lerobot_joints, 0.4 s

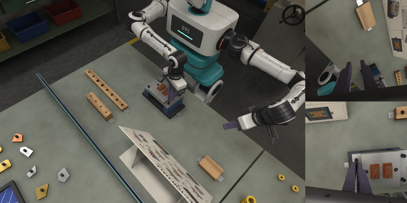R joints 102 -14 -92 75 100 -89 -78, 379 150 135, 4 0 -100, -24 -97 -1, 6. L joints 70 93 -51 95 118 -106 -99, 339 449 207, 0 -42 -91, 94 -31 14, 26. Torso joints 359. Base. Camera 869 543 983, -39 -42 -82, -74 67 1
{"right_j1.pos": 102.2, "right_j2.pos": -13.6, "right_j3.pos": -91.7, "right_j4.pos": 74.9, "right_j5.pos": 100.4, "right_j6.pos": -88.8, "right_j7.pos": -78.1, "right_grip.pos": 4, "left_j1.pos": 69.9, "left_j2.pos": 92.6, "left_j3.pos": -50.9, "left_j4.pos": 94.8, "left_j5.pos": 118.4, "left_j6.pos": -106.0, "left_j7.pos": -99.2, "left_grip.pos": 20, "t1.pos": 358.8, "forward.pos": 0.0, "left.pos": 0.0, "turn_left.pos": 0.0}

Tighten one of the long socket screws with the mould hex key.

{"right_j1.pos": 101.9, "right_j2.pos": -13.9, "right_j3.pos": -92.4, "right_j4.pos": 74.9, "right_j5.pos": 99.6, "right_j6.pos": -88.1, "right_j7.pos": -75.7, "right_grip.pos": 0, "left_j1.pos": 69.9, "left_j2.pos": 92.5, "left_j3.pos": -50.9, "left_j4.pos": 94.7, "left_j5.pos": 118.4, "left_j6.pos": -106.0, "left_j7.pos": -99.2, "left_grip.pos": 20, "t1.pos": 358.8, "forward.pos": 0.0, "left.pos": -0.1, "turn_left.pos": 0.0}
